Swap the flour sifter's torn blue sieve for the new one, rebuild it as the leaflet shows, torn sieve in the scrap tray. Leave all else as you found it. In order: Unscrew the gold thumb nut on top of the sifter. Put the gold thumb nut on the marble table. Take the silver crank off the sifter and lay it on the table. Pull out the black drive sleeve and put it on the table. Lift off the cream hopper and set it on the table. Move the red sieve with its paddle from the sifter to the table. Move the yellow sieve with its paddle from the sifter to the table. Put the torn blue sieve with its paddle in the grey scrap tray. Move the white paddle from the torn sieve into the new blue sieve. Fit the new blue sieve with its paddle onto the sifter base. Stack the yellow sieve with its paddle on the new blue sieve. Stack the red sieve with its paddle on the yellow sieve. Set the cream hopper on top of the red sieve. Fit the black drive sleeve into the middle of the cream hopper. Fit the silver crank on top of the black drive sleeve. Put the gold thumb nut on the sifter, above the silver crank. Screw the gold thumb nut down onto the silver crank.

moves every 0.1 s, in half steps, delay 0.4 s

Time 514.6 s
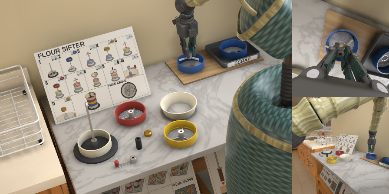C535 R522776717500600500593500537017e599654651

R496514495
R497534499
R501548502
R504548505
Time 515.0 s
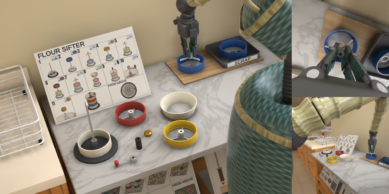C535 R522775717500600500593500537017e599652651

R506540504e499524511
R503526501
R497508497
hold
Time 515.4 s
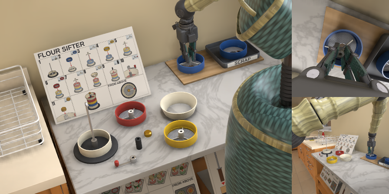C535 R521784717501600500593499537017e596657653

hold
hold
hold
hold
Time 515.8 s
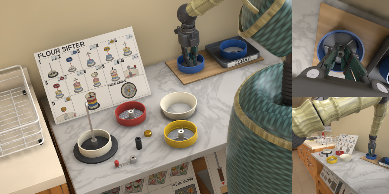C535 R522787717500600500593500537017e596659654

R503502503
R503502503
R503504503
R504504505
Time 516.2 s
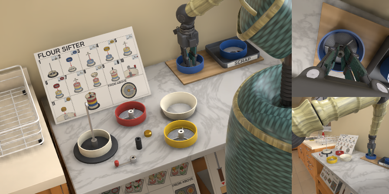C535 R522787717500600500593500537017e596659654

R503504503
hold
hold
R500504500500500500523
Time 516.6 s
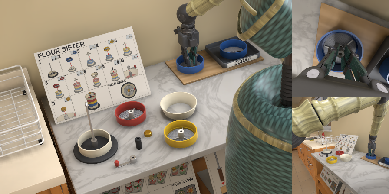C535 R522787718500600500593500537017e596660654

hold
hold
hold
R499492498
R499480498
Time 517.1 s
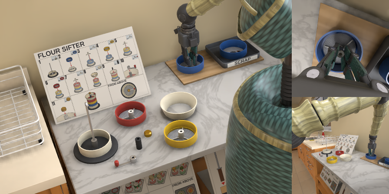C535 R523788718500600500593500537027e596660654

R497468497500500500490
R482456491
R465450484
R448456477e476480491
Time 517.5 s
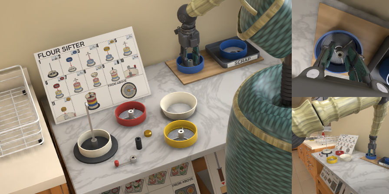C535 R523787718500600500593500537040e597659654

R445474474
R458496482
R478510491
R490508495
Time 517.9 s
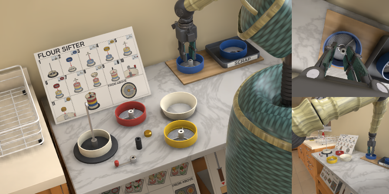C535 R517778716500600500593500537030e594654652

hold
hold
hold
hold
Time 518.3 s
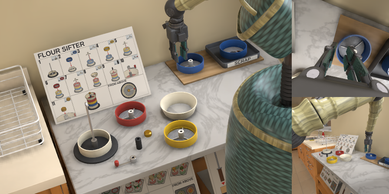C535 R510778713500600500593500537030e589654651

hold
R499498498
hold
hold
R499500498
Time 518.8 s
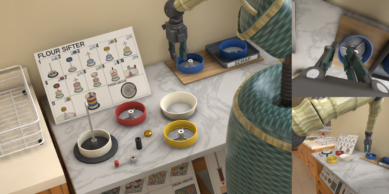C535 R509778713500600500593500537030e589654651

R497510497
R495522497
R495530497
R497534499
R499530498
R499524498
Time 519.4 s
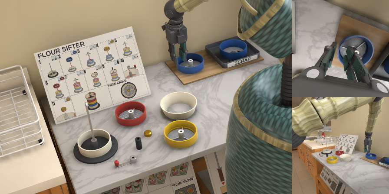C535 R509780712500600500593500537030e588655652

R499512498
hold
hold
R500498500501500502470
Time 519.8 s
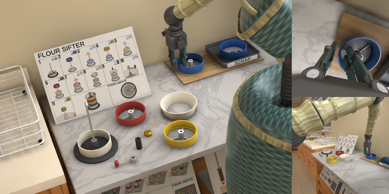C535 R509787712500600500593500537030e585658653

hold
hold
hold
R499496498
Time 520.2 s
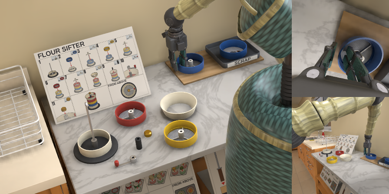C535 R509787712500600500593500537028e585658653

R499478496e508492497
R494460489e510480492
R477446470e499466484
R457440447e484458478
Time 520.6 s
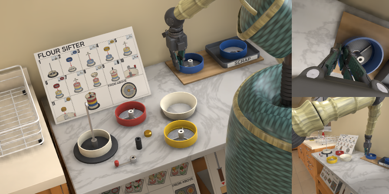C535 R509787713499600500593501537008e586658653

R444446432e473454475
R439452425e466456473
R439456424e463458472
R439460424e463462472
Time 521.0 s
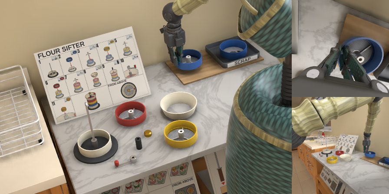C535 R504777707499600500593501537008e586651650

R435458420e461464471
R435460420e459466472
R435462420e456468470
R435462420e456470468
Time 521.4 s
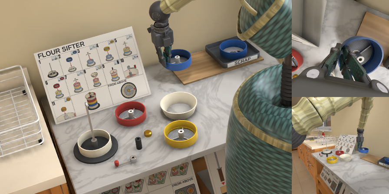C535 R490768690499600500593500537008e578642644

R436464422e456472468
R433462421e455472467
R435464420e454474465
R437464420e454478465
